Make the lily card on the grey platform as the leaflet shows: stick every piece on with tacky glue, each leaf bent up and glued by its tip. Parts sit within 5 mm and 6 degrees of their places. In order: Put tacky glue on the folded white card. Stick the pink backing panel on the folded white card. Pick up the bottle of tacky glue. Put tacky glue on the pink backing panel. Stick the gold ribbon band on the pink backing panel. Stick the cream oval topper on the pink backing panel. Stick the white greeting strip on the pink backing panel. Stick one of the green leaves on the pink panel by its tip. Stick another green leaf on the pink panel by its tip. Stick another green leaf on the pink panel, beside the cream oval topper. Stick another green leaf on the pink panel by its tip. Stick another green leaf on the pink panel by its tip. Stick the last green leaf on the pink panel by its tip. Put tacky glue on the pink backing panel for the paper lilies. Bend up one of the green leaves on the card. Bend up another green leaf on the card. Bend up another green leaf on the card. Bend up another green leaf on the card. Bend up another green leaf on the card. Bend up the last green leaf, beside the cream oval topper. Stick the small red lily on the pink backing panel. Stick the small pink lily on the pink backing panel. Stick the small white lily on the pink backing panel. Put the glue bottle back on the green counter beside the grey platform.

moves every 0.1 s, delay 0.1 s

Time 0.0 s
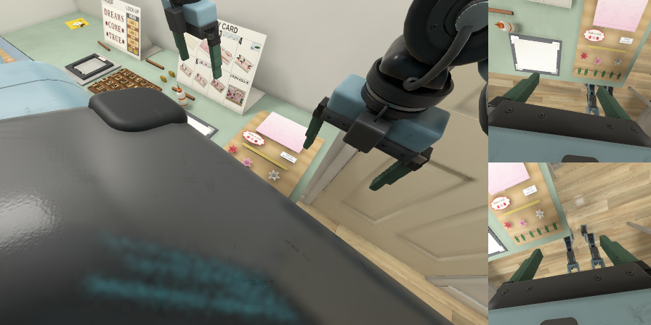C557 R539566291500600500575500433110e597528243 L472564360500600499575500433110e403500326 E542557

hold
B500501500
B499505501
B498509502
B496514503
B495519504
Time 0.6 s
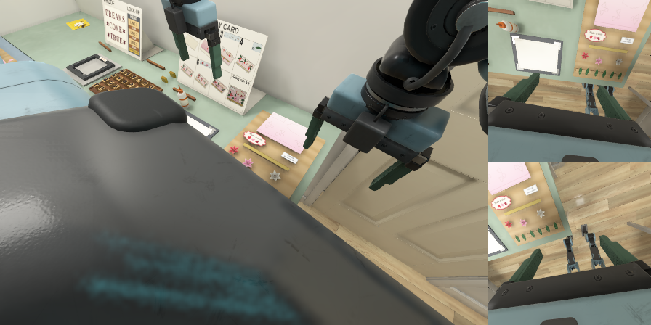C557 R538566291500600500575500434110e596528243 L472564360500600500575500433110e402500327 E542557

B495523505
B494526506
B493529506
B493531507
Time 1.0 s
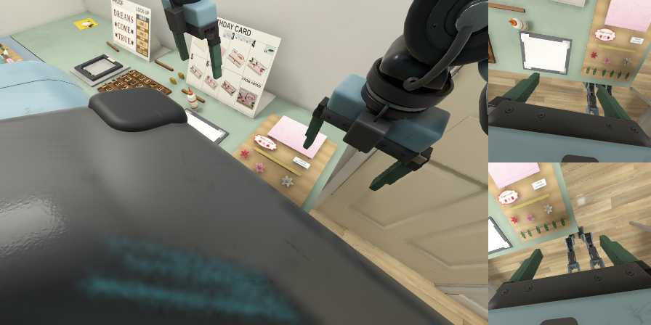C557 R538566291500600500575500434110e595528244 L472564360500600499575500433110e401500327 E542557

B492533507
B491535508
B491536508
B491537508
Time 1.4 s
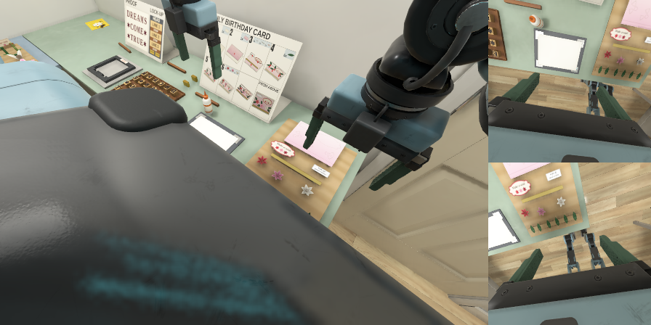C557 R538566291500600500575500434110e595528244 L472564360500600499575500433110e401500327 E542557

B491537508
B492536508
B492534508
B492532507
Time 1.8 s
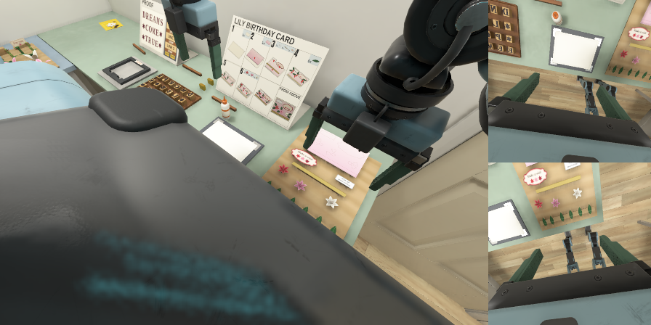C557 R539566291500600500575500434110e595528244 L472564360500600499575500433110e401500327 E542557

B493530506
B494527506
B494524505
B495520504
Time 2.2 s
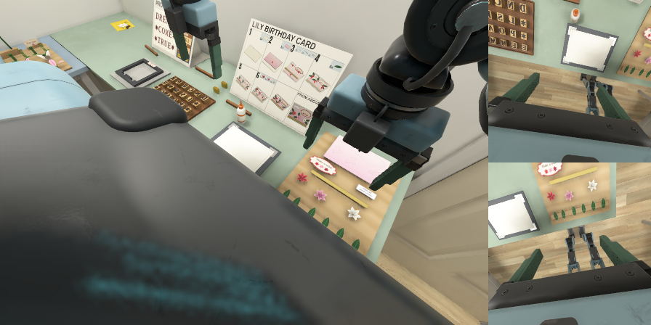C557 R539566291500600500575500433110e596528243 L472564360500600499575500433110e402500326 E542557

B496516503
B497511503
B499507502
hold
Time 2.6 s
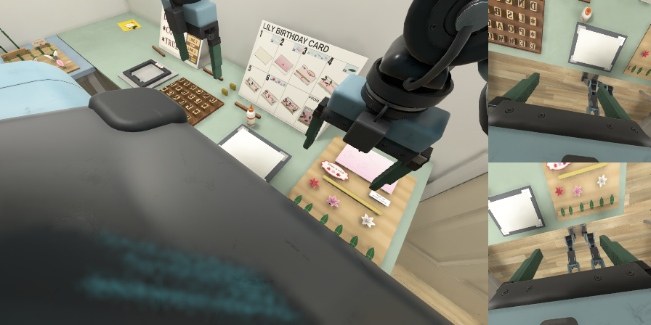C557 R539566291500600500575500433110e597528243 L472564360500600499575500433110e403500326 E542557

hold
hold
hold
hold
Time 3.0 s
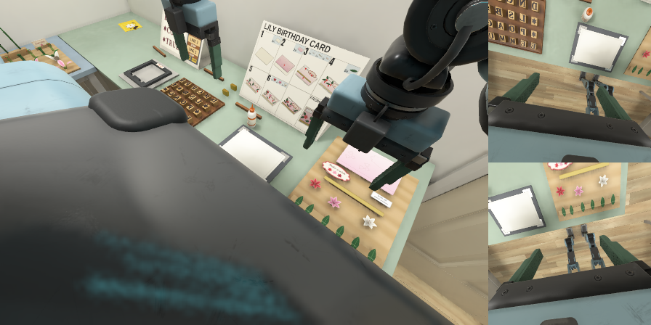C557 R538566291500600500575500434110e597528243 L472564360500600499575500433110e403500326 E542557

hold
hold
hold
R500501500 L500501500
R500508500e501513504 L500508500e500509503
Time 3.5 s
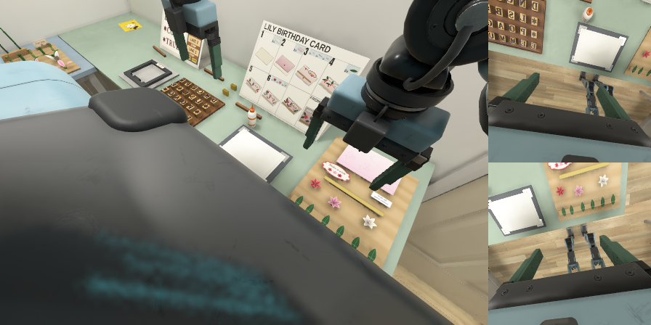C557 R538566291500600500575500434110e597528243 L472564360500600499575500433110e403500326 E542557

R500518501499500501500e503528508 L500518501499500501500e500522506
R501525501e504536510 L500525501e500531507
R501525501e504535509 L500525500e497533505
R499522499e502531508 L500522499e497531504
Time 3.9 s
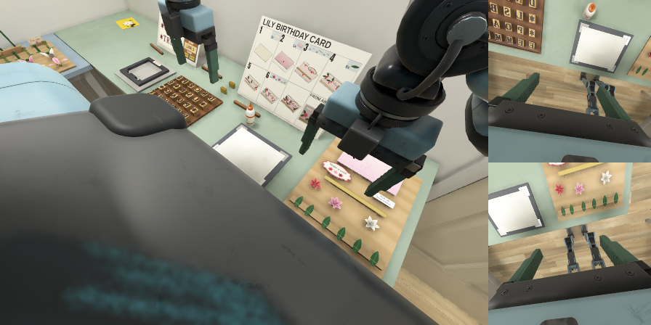C557 R536567288499600499575500433110e595535242 L469565357499600498575500433110e399504325 E542557

R499519499e501528507 L500519499e497528503
R500516500e501525506 L500516500e498525502
R500514500e500522506 L500514500e497524501
R500508500501500499500e499516506 L499508500501500499500e497519499
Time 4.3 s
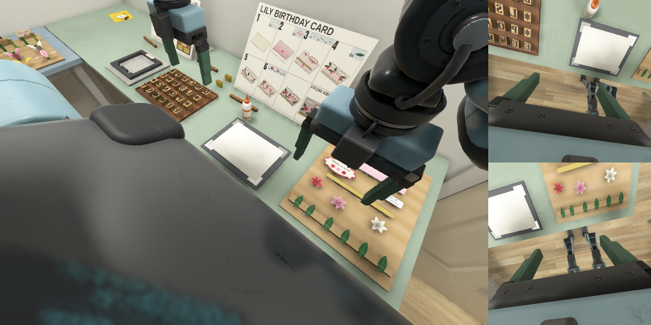C557 R533565284499600499575500433110e593536242 L466563354499600499575500433110e396506323 E542557

R500501500 L500501500e498508498
L500498499
hold
R500502500
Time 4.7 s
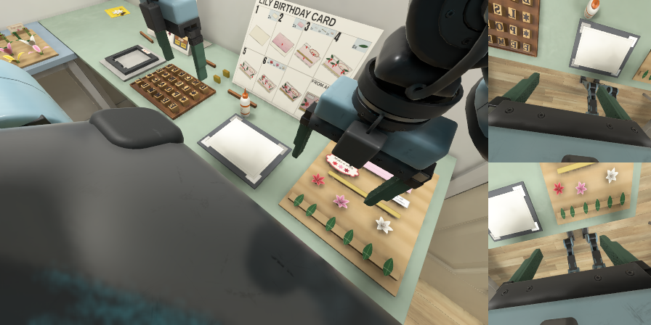C557 R532562283500600500575500434110e592534242 L465560353500600500575500433110e394504322 E542557

hold
L501502501499497499460
L502505501498492496460
L505508501496486492460
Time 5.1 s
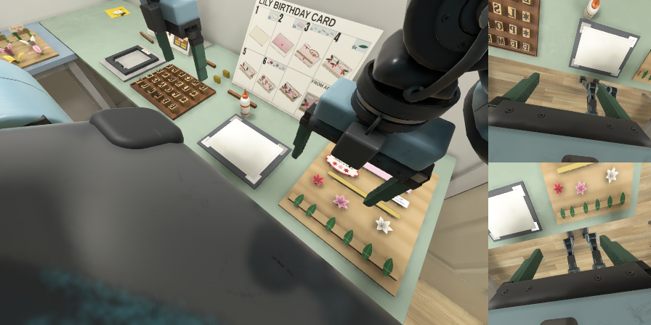C557 R531562283500600500575500434110e592534242 L465561353501600499577498436110e393506322 E542557

L507511502493479489500
L509514503491473486500
L510516504489470484470
L510515504489471485500e483546500
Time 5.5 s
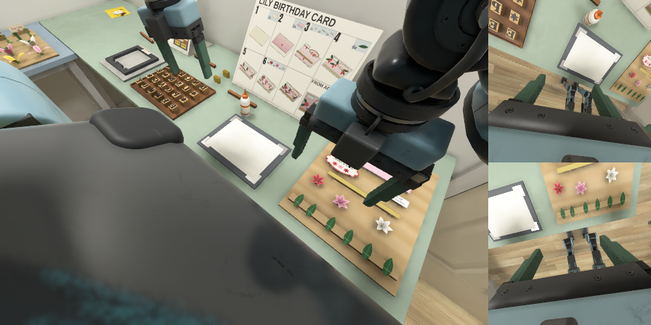C557 R531562283500600500575500434110e592534242 L468566354521597492592477468074e387519323 E542557

R500500500 L510514504490475487500e488522495
L509513503490478489500e491496490
L509513504489475488500e491487487
L510516506487471485500e491486486
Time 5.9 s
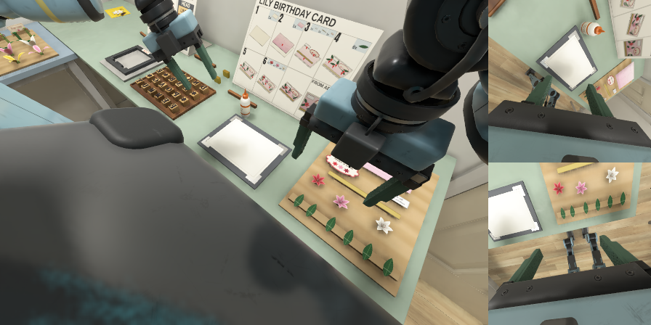C557 R532562283500600500575500434110e592534242 L473573355543589489590457509066e383522319 E542557

L510519508485469483500
L510519509485469483500
L510518508486470483500
L509517508487472484500
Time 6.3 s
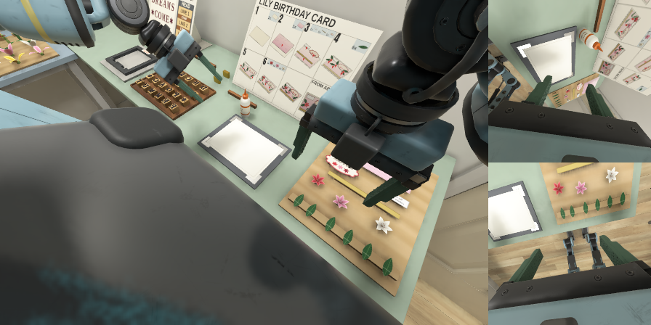C557 R532563283500600500575500434110e592534242 L478581359568574497562446557066e380520315 E542557

L509518509486472484500
L509519510485471483500
L508518510486473483500e496523501
L507516509488476484500
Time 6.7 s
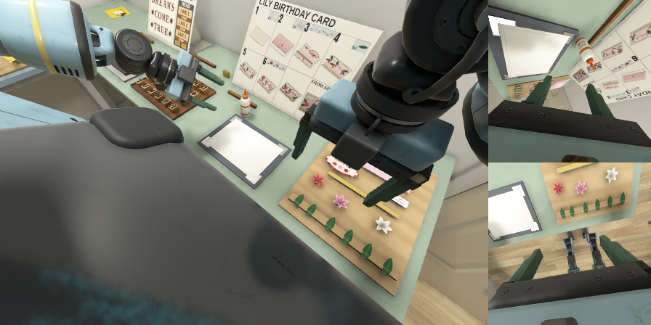C557 R532563283500600500575500434110e592534242 L481589362581556516517452586066e378526315 E542557

L505513508489479486500
L503511505492485490500
L502508503495490493500
L502506503496492495500
